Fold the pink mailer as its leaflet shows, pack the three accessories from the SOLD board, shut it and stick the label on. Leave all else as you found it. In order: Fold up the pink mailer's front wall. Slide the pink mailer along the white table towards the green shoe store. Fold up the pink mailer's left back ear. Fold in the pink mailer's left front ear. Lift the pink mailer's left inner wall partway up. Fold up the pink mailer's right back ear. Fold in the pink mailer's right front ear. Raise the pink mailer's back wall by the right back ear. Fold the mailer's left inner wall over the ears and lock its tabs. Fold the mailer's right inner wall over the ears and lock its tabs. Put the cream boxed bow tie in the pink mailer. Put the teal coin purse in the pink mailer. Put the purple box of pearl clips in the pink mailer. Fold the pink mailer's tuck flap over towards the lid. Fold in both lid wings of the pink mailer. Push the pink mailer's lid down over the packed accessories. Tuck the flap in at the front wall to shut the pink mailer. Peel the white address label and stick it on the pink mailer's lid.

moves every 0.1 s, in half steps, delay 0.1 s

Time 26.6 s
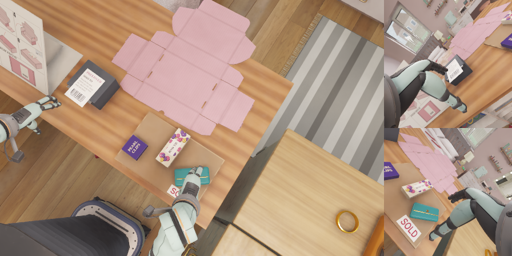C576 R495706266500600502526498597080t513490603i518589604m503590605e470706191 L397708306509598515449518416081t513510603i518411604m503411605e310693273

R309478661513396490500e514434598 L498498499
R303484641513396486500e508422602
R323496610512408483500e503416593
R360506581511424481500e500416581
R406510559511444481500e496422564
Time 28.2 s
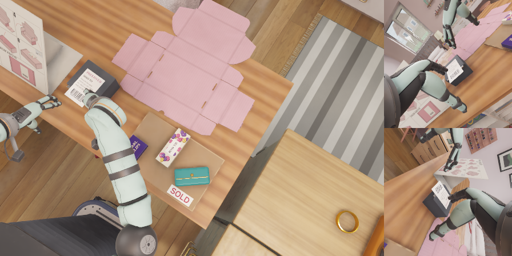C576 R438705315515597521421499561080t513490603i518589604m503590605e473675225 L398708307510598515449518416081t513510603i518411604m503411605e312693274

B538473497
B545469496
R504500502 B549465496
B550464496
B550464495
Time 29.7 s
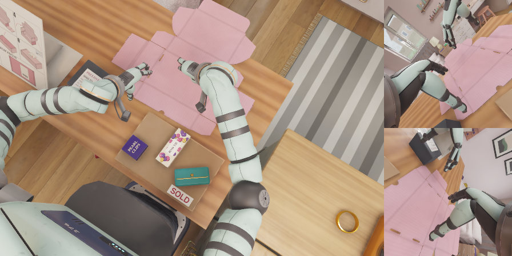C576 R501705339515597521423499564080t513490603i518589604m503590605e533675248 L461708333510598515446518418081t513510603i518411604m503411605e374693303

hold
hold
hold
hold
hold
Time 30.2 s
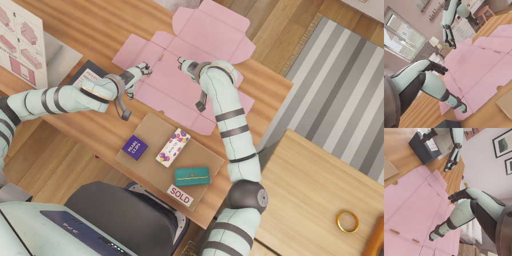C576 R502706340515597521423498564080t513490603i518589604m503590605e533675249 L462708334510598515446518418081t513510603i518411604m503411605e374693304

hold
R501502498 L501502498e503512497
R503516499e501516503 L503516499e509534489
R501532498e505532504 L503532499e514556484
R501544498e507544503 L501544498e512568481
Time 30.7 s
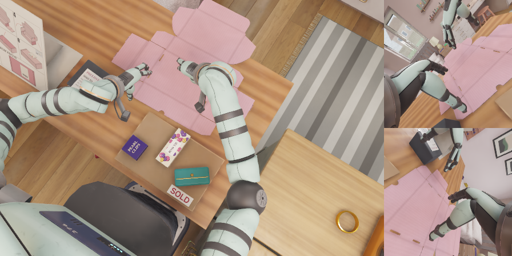C576 R502709340515597521423498564080t513490603i518589604m503590605e534679249 L462711333510598515446518418081t513510603i518411604m503411605e375700301

R502550496e507548503 L499548497500500500500e512570483
R499540497e509544504 L500542496e512562488
R499536497499500502500e508542506 L502536496e512558492
R502536496e510542507 L501536498e515558491
R502534496500500500500e513542506 L499534497e515558491
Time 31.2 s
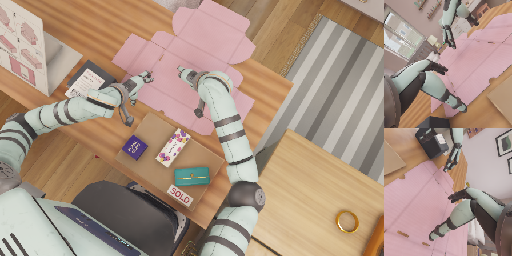C576 R502722340514597520423498564080t513490603i518589604m503590605e537692250 L462725334510598514446517418081t513510603i518411604m503411605e378718297

R499534497e513542506 L500534496e516562488
R499528497e514538508 L502530496e523564486
R502514496e518528508 L501516498e529560489
R500500496e513510506 Le525536487
R499494497503500499500 L500494496
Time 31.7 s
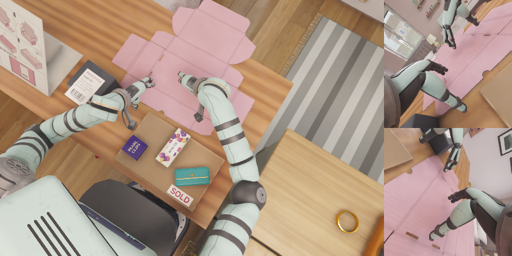C576 R502730340515597520423498564080t513490603i518589604m503590605e540700251 L462733333510598514446517418081t513510603i518411604m503411605e382731294

hold
hold
hold
hold
Li499500500m500508500
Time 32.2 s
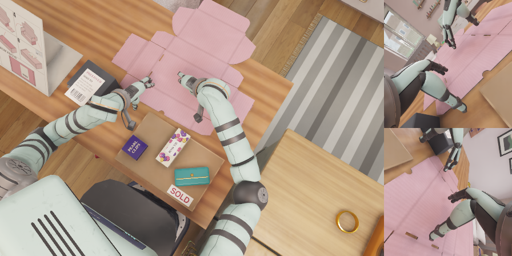C576 R502730340515597521423498564080t513490603i518589604m503590605e541700251 L462732333510598515446518418081t513510603i518411604m503411605e384733293

L501498498i497500500m500529494
Li496500500m501547476
Li496500500m502543464
Lm502524467
hold
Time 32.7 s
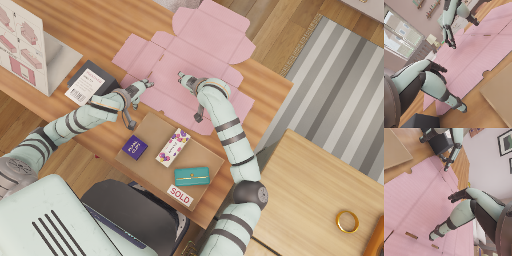C576 R502730340515597521423498564080t513490603i518589604m503590605e541700251 L462732333510598515446518418062t513510603i514411604m505460578e384733293

Lm500502492
Lm500501495
R502504505 L501506498t500497501i500504501
R513526530 L503530499503500499500t500492501i500509498
R520544550 L504544500t500489497i500512492
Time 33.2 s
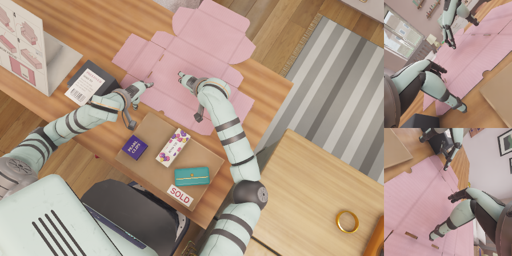C576 R502730341515597521423498564080t513490603i518589604m503590605e540700251 L462733333510598515446518418059t513510603i513414605m505464563e383733293

R517548547500500500500 L504528500t500488492i500510489
R513542534 L501508498t500489488i500508488
R508528517 Li500503494
R501518503 Lt500496493i500502496
R500514496 Lt500498499i500502499m500500499
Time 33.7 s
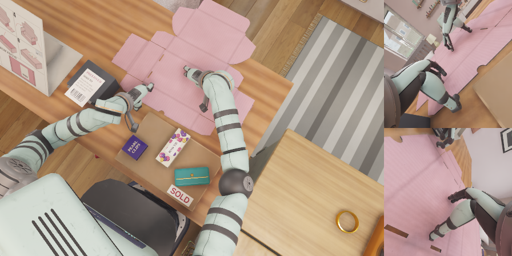C576 R506743352515597521423498564080t513489603i518589604m503590605e530699257 L462740334510598516446519418033t513493593i513430593m505464563e381734291

R500516496 Lt500501500i500500499
R502516496498500499500 Lt500499499
Rt503501501
Ri502500500
Rt504502501m502500501
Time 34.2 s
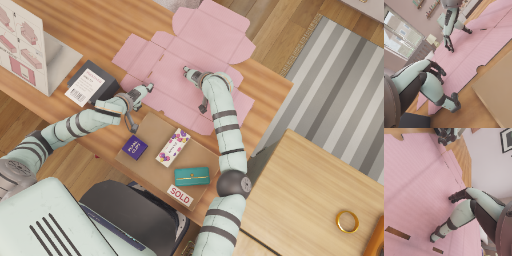C576 R506743351515597521423498564080t510488603i516589604m502590605e530699258 L462739333510598516446519418032t513491592i513430592m505464562e381733291

Rt505502501i503500500
Rm503500500
Rt505502501m503500500
Rt506503501
Ri503499501 L501498503
Rm502500501 L503498503
Rt506503502
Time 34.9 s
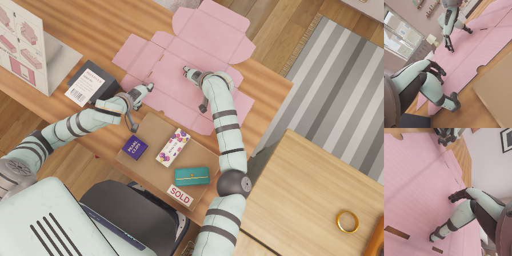C576 R506743351515597521423498564080t511488603i517590604m503590605e530699258 L463739334510598516446519418031t513491591i513430591m505464562e381733291

Rm502499501
Rt507504502
hold
R502516496 Le483478528
Le462448562
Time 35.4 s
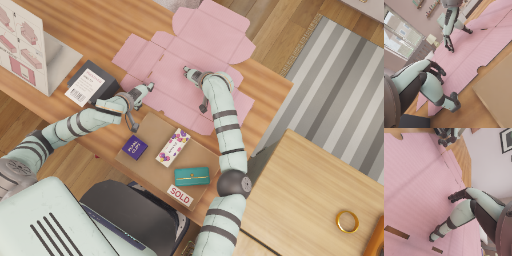C576 R506743351515597521423498564080t512489603i518589604m504590605e530699258 L463739334510598516446519418031t513491591i513430591m505464562e380732293

Rt507504502 Le459426578
L500498500e465416579
Rt508505502i502499500 Le474410574
Le484408567
Rm501499501 Le494410559
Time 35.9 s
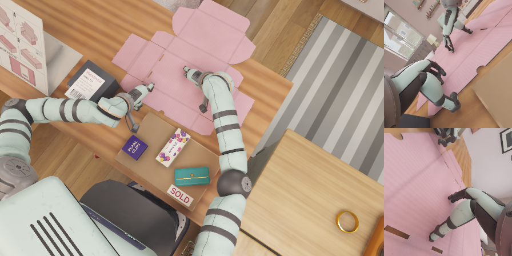C576 R506743352515597521423498564080t512489603i518588604m504590605e530699258 L463739334510598516446519418031t513491591i513430591m505464562e372714310

Ri501500500 Le502414551
Le503442532
hold
Rt508506502
Ri501501500
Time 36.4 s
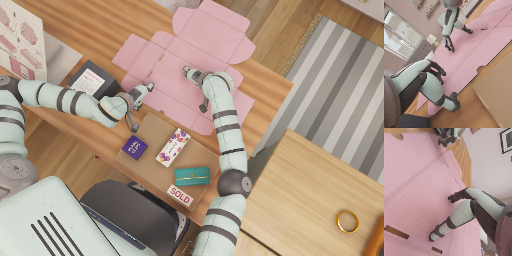C576 R506743351515597521423498563080t512489603i518589604m504590605e530699258 L463739334510598516446519418031t513491591i513430591m505464562e372697321

L500498500
R502518496 L502502501
R502522496t508506502 L503516503
R502526496 L501526507
L501524507
Rt509507502 L506516507
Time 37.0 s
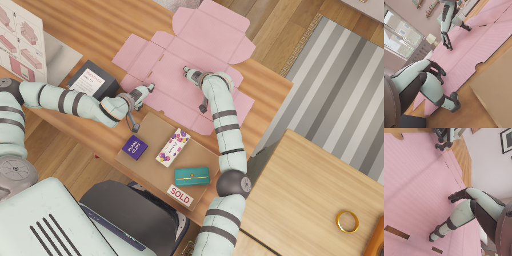C576 R506743351515596522423498564080t512489603i517589604m503590605e530699258 L463744335510598516446519418031t513491591i513430591m505464562e372699320

Ri502500500 L510508513
L510500517
hold
L503498503503500497500
Rt510508503 L501496503516500489500
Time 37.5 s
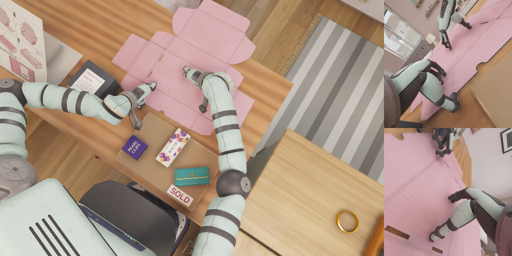C576 R506743351515596522423498564080t512489603i518590604m503590605e530699258 L464745337511598516446520418032t513491591i513430591m505464562e373700320

Ri502499501 L500492500527500483500
L500490500530500481500e481522479
L500488500530500481500t499498499e484518482
Rt511508503m502498501 L504480502524500484500
L508472501516500489500t499497499
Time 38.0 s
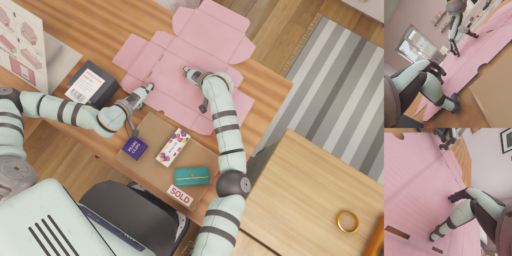C576 R506743351515596522423498564080t512489603i518589604m503590605e530699258 L464742336525589538451545426033t513493591i513430591m505464562e369704316

L512470503512500492500
L515470505512500492500t500496499
L521470503510500493500t500499500
R502526496t511509503 L525472502t501501500
Rm502498501 L527474503503500497500
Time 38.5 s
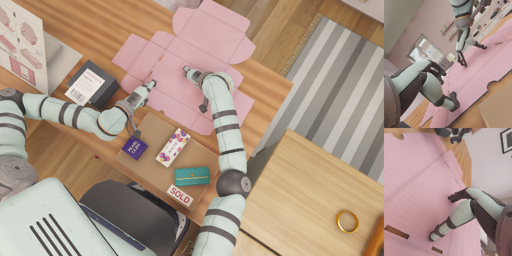C576 R506743351515596522423498563080t512489603i518589604m503590605e530699258 L469733337531583547454556431030t512489591i513430591m505464562e371706315

L531476505
L533480506t500501500e532502512
L534484508e534500513
L530490515e530498511
Rt511510502 L526494525e524496510
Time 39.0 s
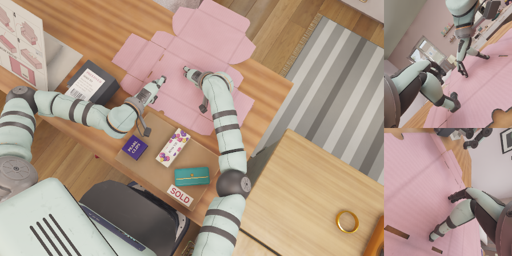C576 R506743351515596522423498563080t512489603i518589604m503590605e530699258 L478729339531582548455557432031t513491591i513430591m505464562e380707318

L520500533e516490509
L513502541e509484510
L502502549e498480510
Rt512511503 L495506552e492480509
L491512551e490482509
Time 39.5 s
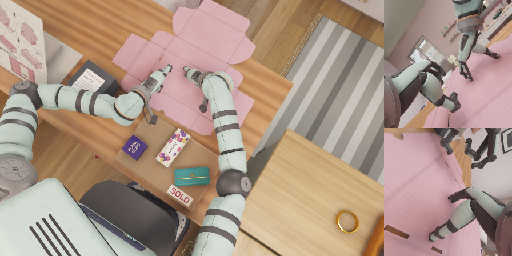C576 R506743351515596521423498563080t513488603i518589604m503590605e529699258 L480729349532582548455557432031t513491591i513430591m505464562e382704320

L492516549e491486505
Rt512511503 L495522546e497492503
L498528540e502498501
L501532529e507506499
Rt512512503 L503528519
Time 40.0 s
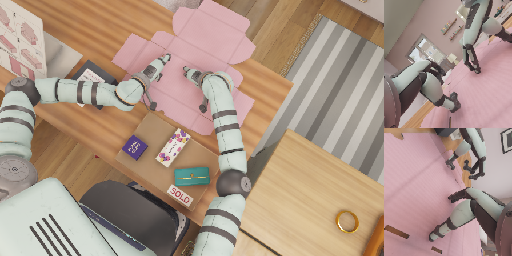C576 R506743351515596522423498563080t513489603i518589604m503590605e530699258 L479736362532582548455557432031t513491591i513430591m505464562e381701322

L502514510
L499496497500504500500
L492472473497514503500
L481458454493524506500
L472462449492528508500
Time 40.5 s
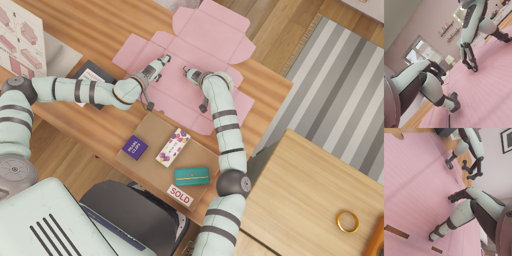C576 R506743351515596522423498563080t513489603i518589604m503590605e530699258 L478735359534583544449556435031t513491591i513430591m505464562e379700322

L468476449490528509500e450438504
L464494453489524510500e454442500
Rt512513503 L464506462489520510500
L474506475492512508500
L486502487496506505500
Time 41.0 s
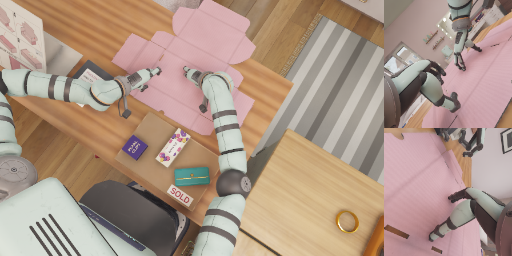C576 R506743351515596521423498563080t513489603i518589604m503590605e530699258 L468732346535589529431545444031t513491591i513430591m505464562e365684322

L495500496
L500500500
hold
Rm502497501
hold
Rm502497502
L500504491494494504500
Rt512514503 L496512479487482510500
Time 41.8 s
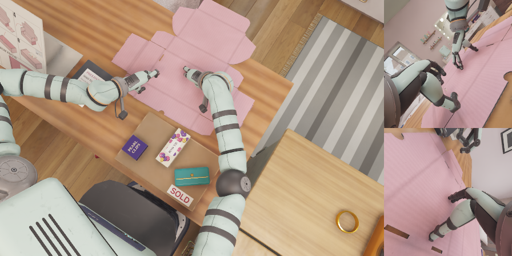C576 R506743351515596521423498563080t513489603i518589604m503590605e530699258 L467732345534590528430543443031t513491591i513430591m505464562e365684322

L495516472485476513500
L494516469485476515500
L494516469485476515500
Ri501499500 L496518470485476515500
Rm502496501 L498524480486482511500
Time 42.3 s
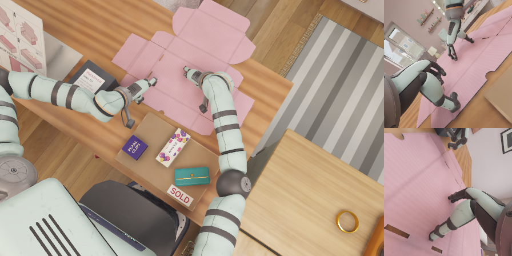C576 R506743351515596522423498563080t513489603i518589604m503590606e530699258 L465737336517597520440526424031t513491591i513430591m505464562e372689323

L500534491492488508500e521518503
L501532498496494505500
L503524503
L506514511
L508504517
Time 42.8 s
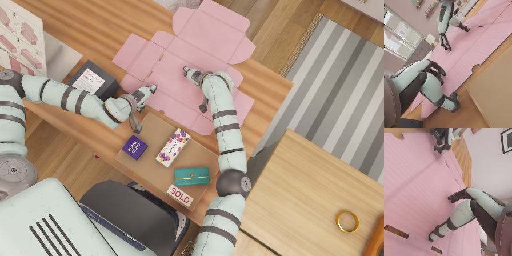C576 R506743351515596522423498563080t513489603i518588604m503590605e530699258 L465745334510598515445518418031t513491591i513430591m505464562e375693324

Ri502500499 L507500514
Rt512515504i502501499
Ri502501499 Lt500499500
Ri502502499 L503500503
Ri502502499m503496501
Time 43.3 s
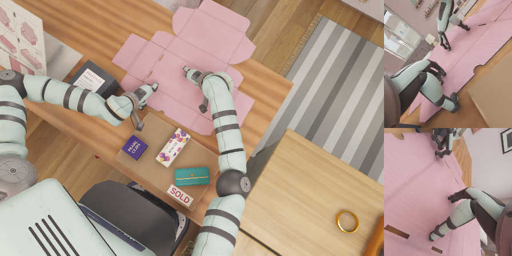C576 R506743351515596522423498563080t513489603i518588604m503590605e529699258 L466745336510598515445518418032t513492591i513430591m505464562e376693324

Ri502502498
Ri502503498 Lt500498500
Ri502503498 L503498503510500493500
Ri502503498 L501494503522500485500
Rt512514503i502503498m503495501 L501492503530500481500t500497499
Ri502503498 L499490502531500479500
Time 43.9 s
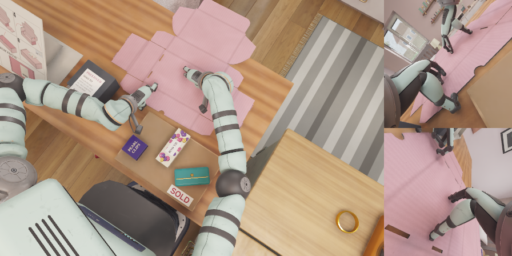C576 R506743351516596522423498564080t513490603i518590604m503591605e529699258 L466743336518594528448534422033t513492592i513430591m505464562e373697321

Ri502504498 L501486503525500483500
Ri502504498 L504480506518500488500e493506495
Ri502504498 L506474507515500491500e498498499
Ri502504498m503494502 L508472508512500492500t500496498e498500499
Ri502504498 L509474510510500491500e500498500
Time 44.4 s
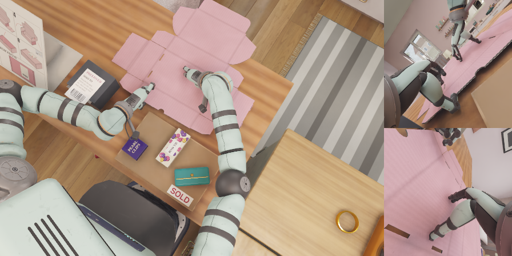C576 R506743351516596521423499564080t513490603i518590604m503590605e529699258 L466738336528586543452551429033t512492591i513430591m505464562e371699319

Ri502504498 L511472514510500493500t501495498
Ri502504498 L514470517509500495500
Ri502504498 L516470518
Ri502504498 L511478514503500497500t502497499
Ri502504498
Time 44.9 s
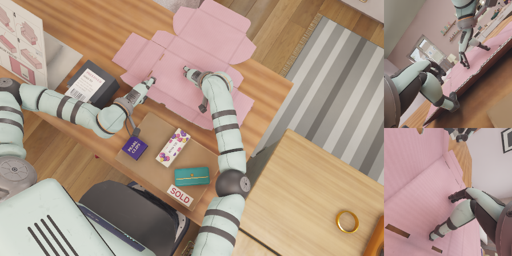C576 R506743351516596521423499564080t513490603i518590604m503590605e529699258 L468731339532582547454557432029t512489590i513430591m505464562e371697320

Ri502504498m504493502
Ri502504498 L505498504t502499499
Rt512513503i502504498 Lt502500499
R502528496i502504497 L510492513
R502530496i501504497m504493501 L514484523t502501500
Ri501504497 L519484530
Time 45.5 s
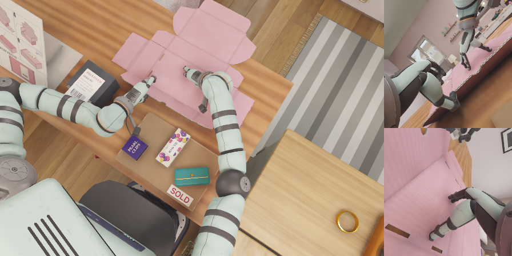C576 R506743351516596522423498564080t513490603i518591604m503590605e529699258 L468731340532582548454557432029t513488590i513430591m505464562e372697320

Ri501504497 L522490534t502501500e516486514
Rt513514503 L523498536t501501500
L525502537
Rm504493502 L526502540
L528504545
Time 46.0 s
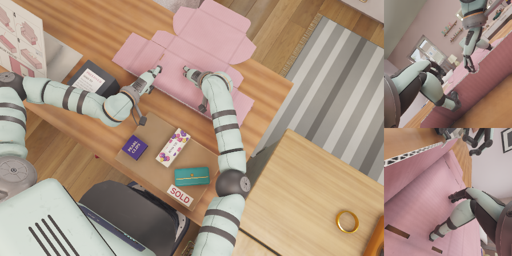C576 R506743351516596521423499564080t512489603i518591603m503590605e529699258 L474729349532582548454557432031t514491591i513430591m505464562e377694323

L527510547t499500500
Ri501503498 L521518546e521496507
Ri501503498 L514524543
Rt513513503i501503498m505492502 L507528540t498500499
Ri501503498 L504532535
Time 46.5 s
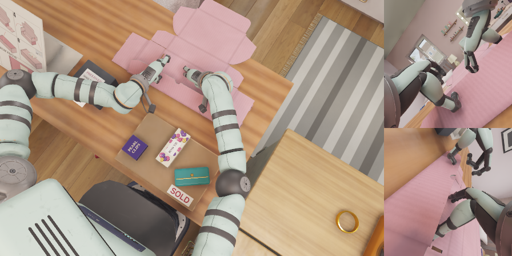C576 R506743351516596521423499564080t512490603i518591603m503590605e529698258 L479733359532582548454558432032t515491591i513430591m505464562e382694325

Ri501503498 L506538531
Rt515511502 L504536526t496501500
Rt516509502
Rt517508501i500502498 L497514507499508502500t497504501
Rt518506501i500502498 L489490486496522505500t497506501
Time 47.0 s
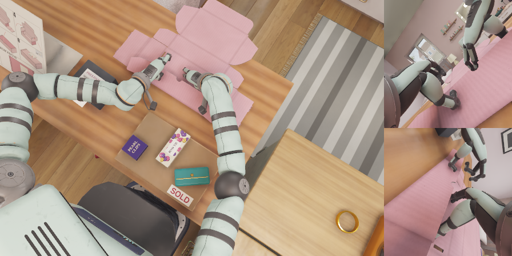C576 R506743350516596522423499563080t510494604i518592603m504589605e529699258 L479735361532582547454557432027t514487590i513430591m505464562e383695325

Ri500502498 L480476467493528506500t497507500e454444506
Rt516508501i500503498 L471474452493528506500t498506500e450442500
Rt515508502i500503498m501497502 L465484450492526508500e450448494
Ri500503498 L461500455489524510500
Ri500503498m500498503 L469508467490518509500t502498500
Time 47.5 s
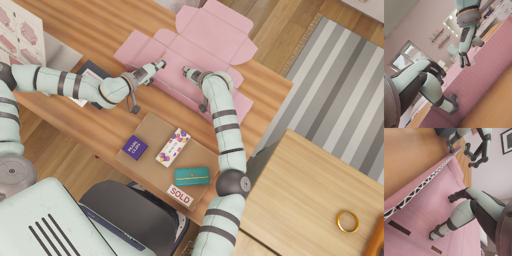C576 R506743352515596522422498563080t513490603i518591604m507586605e529699258 L473731351536587535437550441034t510494591i513430591m505464562e371682325

Ri500503498m500499503 L482504481495510507500
Rm499500502 L492502492t502497500
Rt516507501i500501500 L498500499497502501500
Rt516506501i500499500m499501501
Rm498501502
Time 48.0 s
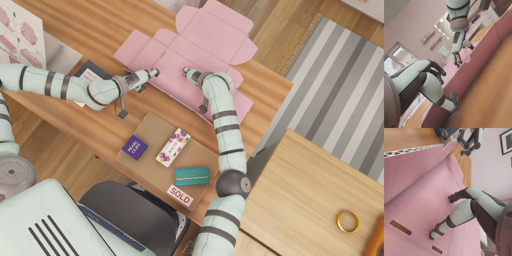C576 R506743351515596522422498562080t513491604i518591604m506587606e529699258 L467732346535590527429544445031t512491591i513430591m505464562e366678323

Rt516506501m498502502 L504500502500500500500
Rm497503501
Rt516505501 Le499510497
Rm497504500 Le488534488
Rm498503500 Le484558478
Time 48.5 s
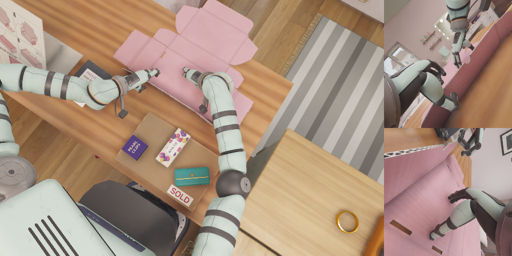C576 R506743351515596522422498562080t512491604i518589604m504588606e529699258 L468732346535590527429544445031t512491591i513430591m505464562e366679323

Rt516505501 Le484572471
Ri500499501 Le488578467
Rt517504500 Le493582462
Le500586456
Rm500502500 Le508590451
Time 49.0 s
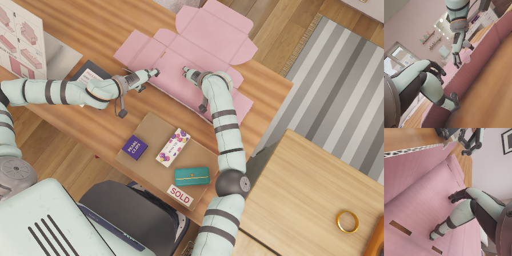C576 R506743351515596521422499562080t512491604i518590604m502590605e529699258 L468732346535590527429544445031t512491591i513430591m505464562e362697315

Rt517504500 Le517592446
Rt518503500m501502500 Le528592440
Le533578445
Ri500498500
hold
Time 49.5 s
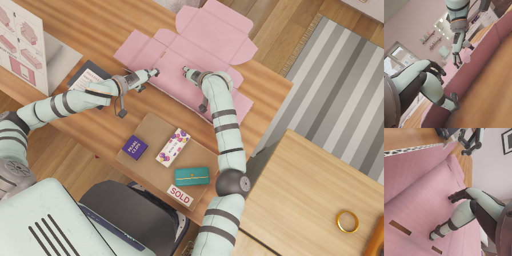C576 R506743351515596521422499562080t513490603i518590604m502590605e529699258 L468732346535590527429544445031t512491591i513430591m505464562e368722300

Rt518503500m501501501 L502500501
hold
Rt517503500i500497501m502501500
R505528498t516503500i500496501 L503498503t501501500i500498502
R506512496t515503500i500494502 L493476525501510507500t500507507i499493509
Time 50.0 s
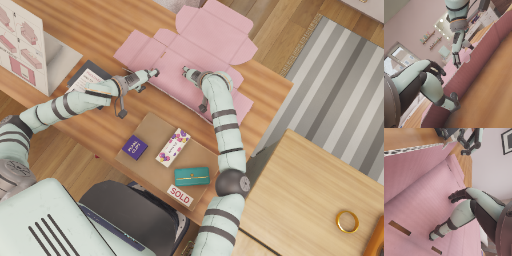C576 R506743352515596521422499562080t513490603i518590603m503590605e529699258 L467732346535590527429544445032t513491591i513430592m505464562e368722300

R508490497499506502500i500493502 L482450551503522512500t501510512i500488514
R522474501505514502500t514502500i500491503 L483444569506524516500t500515511i500488510
R537464501511524500500t505501500i500497501m500499500 L489450576511518516500t499514506i501492504e502422555
R546468500513530499500t491498500i500504499m499499500 L503470578513510515500t500509501i501494499e528458541
R548476501515532500500t487498500i500506499 L516494583517502512500
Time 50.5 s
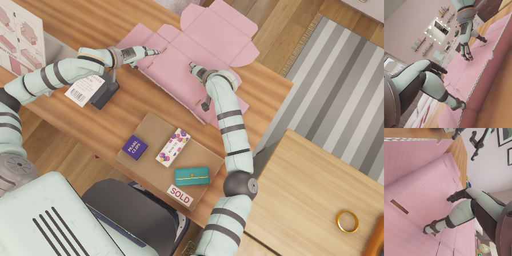C576 R512738353518596523431496572080t527492604i518583606m504591605e534699256 L464721363528592528417537460057t513508604i513414605m505464562e365704314

R549480504515532500500t488498500i500505499 L523508587518496510500t500501500
R550482506516532498500 L524512589517496512500
R550484506514530497500i500501500 L524512589517496512500
R548482506513530499500 L525512587518496510500
R548482506513532499500 L524510580518496510500
